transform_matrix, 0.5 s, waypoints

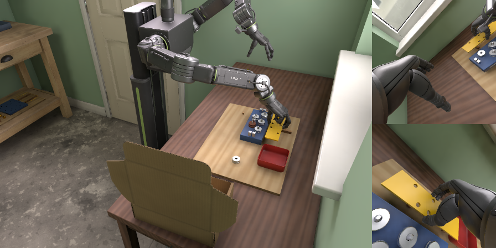R 676 -223 71, -1 0 -100, 100 1 -1, 46, tips 12 10 105, 20 68 106, 5 69 105, -9 35 47, -18 35 42. L 517 17 244, 0 0 -100, -100 0 0, 81, tips 13 10 103, 18 -89 104, 3 -90 105, -11 -90 102, -24 -88 86. Base. Camera 771 -1215 770, -37 71 -60, 90 44 -3
right matrix: -0.008 1.000 -0.011 0.676 1.000 0.008 0.004 -0.223 0.004 -0.011 -1.000 0.071; gripper: 0.046; thumb: 0.012 0.010 0.105; index: 0.020 0.068 0.106; middle: 0.005 0.069 0.105; ring: -0.009 0.035 0.047; little: -0.018 0.035 0.042
left matrix: 0.001 -1.000 -0.002 0.517 -1.000 -0.001 0.002 0.017 -0.002 0.002 -1.000 0.244; gripper: 0.081; thumb: 0.013 0.010 0.103; index: 0.018 -0.089 0.104; middle: 0.003 -0.090 0.105; ring: -0.011 -0.090 0.102; little: -0.024 -0.088 0.086
base: 0.000 0.000 0.000

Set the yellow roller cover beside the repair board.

right matrix: -0.016 1.000 -0.002 0.698 1.000 0.016 -0.001 -0.226 -0.001 -0.002 -1.000 0.055; gripper: 0.031; thumb: 0.015 0.041 0.097; index: 0.019 0.054 0.103; middle: 0.005 0.053 0.102; ring: -0.009 0.036 0.046
left matrix: 0.001 -1.000 -0.001 0.516 -1.000 -0.001 0.002 0.017 -0.002 0.001 -1.000 0.245
